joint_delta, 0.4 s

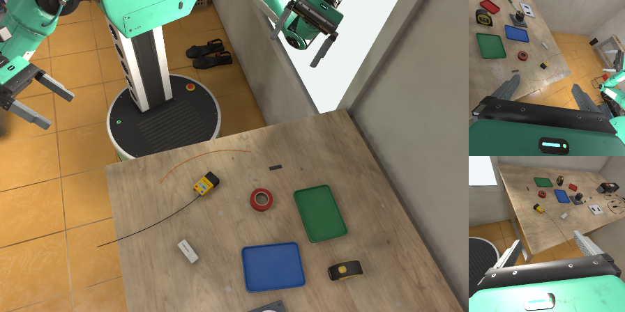R joints -2 52 49 140 -86 92 -31, 395 -384 258, 67 46 -58, 73 -55 41, 110. L joints 50 25 -8 115 -98 100 16, 561 147 298, 28 -79 -55, -75 -54 39, 110. Torso joints 546. Camera 942 -352 854, -35 33 -88, 58 81 7

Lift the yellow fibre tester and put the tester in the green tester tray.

L494516463500501457478465
